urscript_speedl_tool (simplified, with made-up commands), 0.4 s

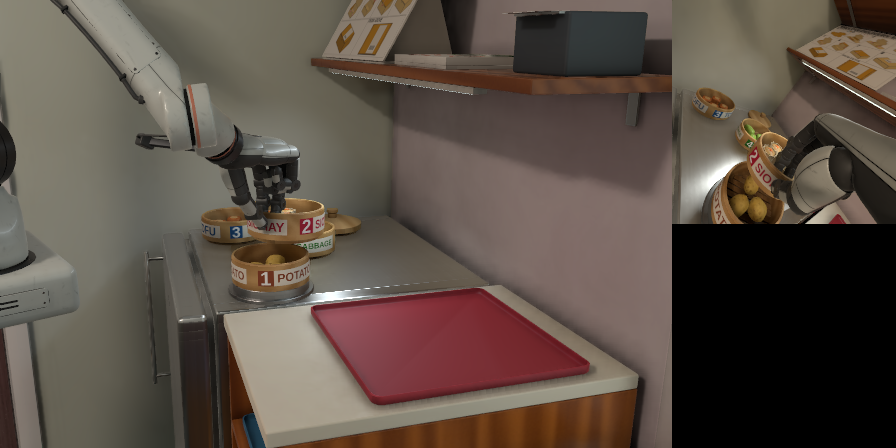R -123 291 1151, 16 93 33, 42 -37 83, 3, tips 21 53 176, 33 78 178, 9 77 178, -14 60 80, -31 60 72. Base. Camera 440, 0 26 97, 100 0 0

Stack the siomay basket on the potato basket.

speedl(in_tool([0.015, -0.062, -0.022, 0.18, 0.04, -0.03]), a=5)
rq_move(255)
set_thumb([0.000, 0.000, 0.000])
set_index([0.000, 0.000, 0.000])
set_middle([0.000, 0.000, 0.000])
set_ring([0.000, 0.000, 0.000])
set_little([0.000, 0.000, 0.000])
set_base([0.000, 0.000, 0.000])
